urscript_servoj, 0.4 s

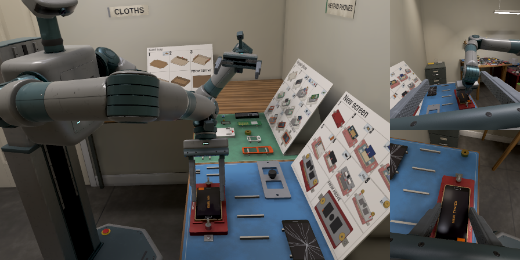R joints 100 16 -116 103 -96 97 162, 590 -170 37, 12 -54 -83, -98 -22 0, 68. L joints 47 27 -1 94 -67 88 -33, 627 174 312, 4 -100 -7, -99 -5 12, 128. Torso joints 636. Camera 770 -853 576, -26 87 -42, 96 26 -7
servoj([1.7515, 0.2849, -2.0279, 1.7980, -1.6742, 1.7002, 2.8344]) # right
rq_move(119) # right
servoj([0.8209, 0.4731, -0.0261, 1.6390, -1.1772, 1.5440, -0.5803]) # left
rq_move(0) # left
set_torso([0.636])

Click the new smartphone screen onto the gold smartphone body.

servoj([1.7506, 0.2839, -2.0285, 1.7978, -1.6742, 1.7007, 2.8350]) # right
rq_move(91) # right
